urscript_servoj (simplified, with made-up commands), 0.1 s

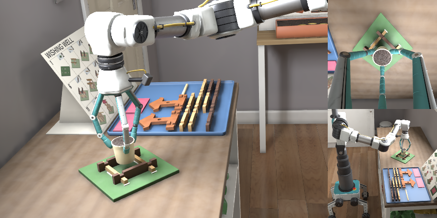R joints 77 17 -74 85 74 -99 6, 645 -13 882, 0 0 -100, 52 85 0, 51, tips 0 -32 199, 27 16 199, -27 16 199. Torso joints 331. Base. Camera 315 948 1383, 20 -90 -38, -98 -18 -10
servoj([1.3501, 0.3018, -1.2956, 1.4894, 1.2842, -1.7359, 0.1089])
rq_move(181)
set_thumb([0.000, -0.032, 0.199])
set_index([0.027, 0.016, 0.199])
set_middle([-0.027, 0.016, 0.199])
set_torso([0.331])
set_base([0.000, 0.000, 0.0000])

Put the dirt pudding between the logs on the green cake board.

servoj([1.3336, 0.3041, -1.3038, 1.4903, 1.2708, -1.7207, 0.1078])
rq_move(203)
set_thumb([0.000, -0.023, 0.197])
set_index([0.015, 0.009, 0.195])
set_middle([-0.014, 0.009, 0.196])
